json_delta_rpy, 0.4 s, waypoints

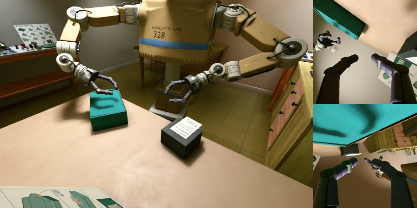R 418 -172 144, -17 86 -47, -98 -9 19, 29, tips 0 -23 146, 0 22 146. L 369 97 143, 59 -71 -38, 47 69 -56, 26, tips 0 21 146, 0 -21 147. Base. Camera 912 253 465, -78 -31 -54, -38 92 2

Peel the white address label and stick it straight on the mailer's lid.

{"right": {"position": {"x": 0.1, "y": -0.1, "z": -0.1}, "rotation": {"roll": 0.1, "pitch": 0.0, "yaw": 0.0}, "thumb": {"thumb_x": 0.0, "thumb_y": -0.2, "thumb_z": 0.0}, "index": {"index_x": 0.0, "index_y": 0.4, "index_z": 0.1}}, "left": {"position": {"x": -2.2, "y": 29.3, "z": -4.5}, "rotation": {"roll": -13.1, "pitch": 13.5, "yaw": 16.5}, "thumb": {"thumb_x": 0.0, "thumb_y": 0.1, "thumb_z": 0.0}, "index": {"index_x": 0.0, "index_y": 0.1, "index_z": 0.1}}}
